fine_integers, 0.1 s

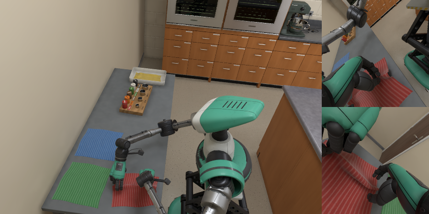R 524 111 53, 4 1 -100, 1 100 1, 50, tips 15 15 124, 24 79 126, 6 80 125, -10 40 66, -21 39 60. L 368 116 79, 0 0 -100, 0 100 0, 0, tips 16 -41 123, 23 -56 125, 7 -55 124, -10 -43 56, -22 -42 51. Base. Camera 316 847 1190, 3 -78 -62, -99 -9 7
52427,11117,5318,115,31021,121,4967,1477,1451,12434,2410,7884,12559,648,7953,12520,-990,4018,6610,-2119,3881,5965,36802,11578,7862,-12,-31389,-27,0,1640,-4060,12331,2336,-5566,12502,673,-5490,12422,-989,-4252,5632,-2211,-4185,5103,0,0,0

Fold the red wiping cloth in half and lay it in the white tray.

52449,11126,5079,118,31043,139,4932,1499,1510,12455,2403,7818,12565,644,7925,12517,-1006,4025,6656,-2089,3886,5973,36790,11581,7853,-10,-31387,-22,0,1633,-4788,12115,2263,-5103,12304,619,-5139,12248,-1001,-4220,5628,-2178,-4187,5092,22,1,1
